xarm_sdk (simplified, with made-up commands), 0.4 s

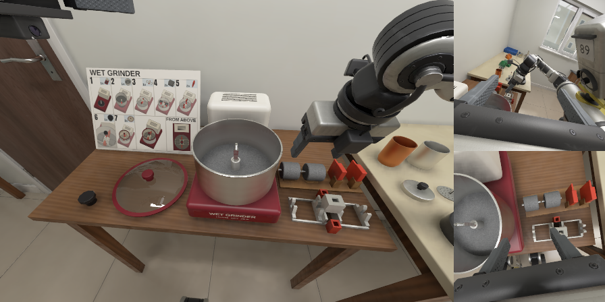R 391 -160 215, 34 2 -94, 4 -100 0, 75. L 344 163 451, -4 -100 -7, -99 3 12, 110. Base. Head 4 42. Camera 123 6 446, 74 5 -67, 7 -100 0
right.set_servo_cartesian([391.1, -159.9, 214.8, -179.8, -20.2, 2.3])
right.set_gripper_position(580)
left.set_servo_cartesian([344.1, 163.3, 451.1, 120.9, -82.3, -33.1])
left.set_gripper_position(850)
base.move(0.0, 0.0, 0.0)
head.move(4.1, 42.1)

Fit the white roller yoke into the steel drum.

right.set_servo_cartesian([367.5, -240.5, 147.9, -180.0, -19.9, -1.9])
left.set_servo_cartesian([344.0, 163.2, 451.3, 121.2, -82.2, -33.4])
